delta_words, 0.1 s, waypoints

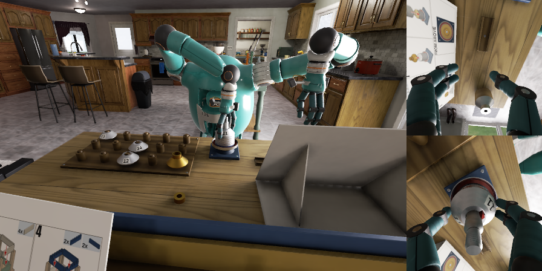R 96 330 758, -2 100 2, 51 -1 86, 79, tips 0 -50 145, 12 46 147, -12 45 147. L 350 220 626, -1 100 0, 1 0 100, 57, tips 0 37 146, 12 -37 147, -12 -37 147. Base. Camera 423, 0 42 91, 100 0 0

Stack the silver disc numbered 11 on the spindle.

R down 2 tipaway 0 open 2t500499500i500502500m500501500 L down 1 tipnear 1 close 1t500501500i500500500m500500500 B500500500
